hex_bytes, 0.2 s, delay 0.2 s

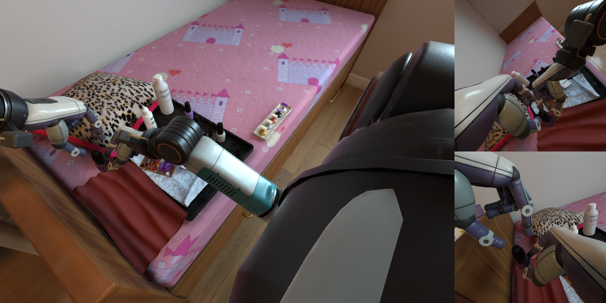R -282 423 284, -72 59 -35, -42 3 91, 3, tips 11 30 123, 16 63 122, 7 33 70, -8 29 64, -17 31 56. L -289 352 281, 0 100 0, -35 0 -94, 32, tips 15 -24 122, 24 -71 123, 6 -71 123, -9 -31 79, -18 -32 71. Camera 615, 0 81 59, 100 0 0

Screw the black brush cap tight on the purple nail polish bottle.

800800800800800800FFF800800800800800800800800800800800800800800800800800800800800800A81800800800800800800800800800800800800800800800
